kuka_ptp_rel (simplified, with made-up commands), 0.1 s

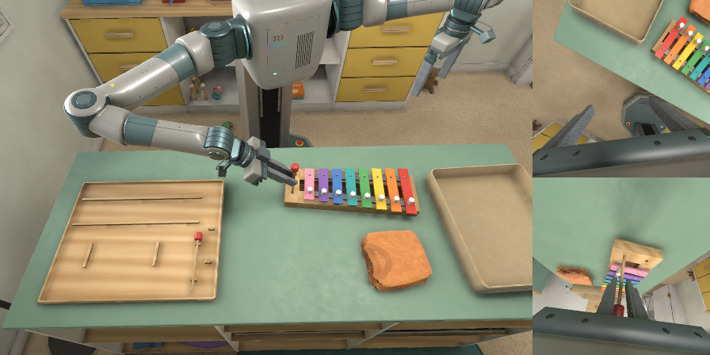R joints 93 72 -101 131 -83 35 165, 506 -181 897, 28 71 -65, -93 36 0, 20. L joints 110 65 -81 127 -67 106 -100, 431 333 1026, 1 0 -100, 24 -97 0, 128. Torso joints 589. Base. Camera 960 -454 1658, -53 22 -82, 40 92 -1

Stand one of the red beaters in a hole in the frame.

R: PTP_REL {A1 0.14, A2 0.23, A3 0.12, A4 -0.01, A5 0.47, A6 0.22, A7 -0.37}
